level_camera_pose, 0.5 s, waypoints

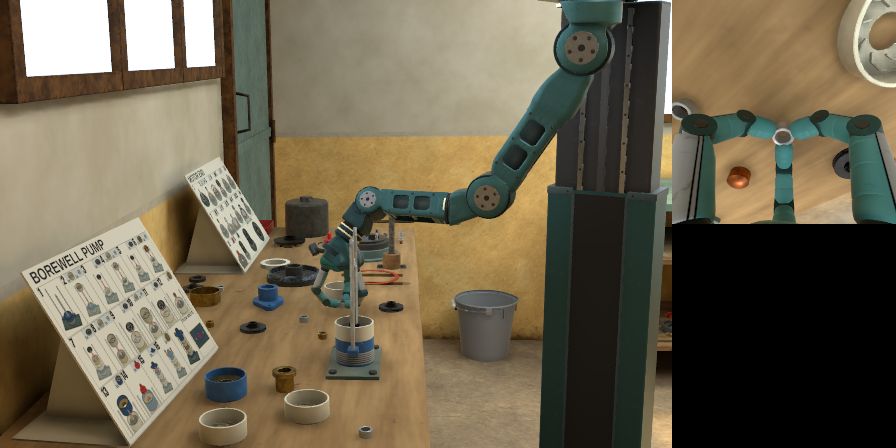R 7 552 1779, 0 100 0, 96 0 27, 16, tips 0 -18 136, 14 8 136, -13 8 136. Base. Camera 565, 0 20 98, 100 2 0
R502638695500600500596500527016t500500500i500500500m500500500 B500500500

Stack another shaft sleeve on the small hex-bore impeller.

R502605667500600500587500550003t500505497i493495495m507494495
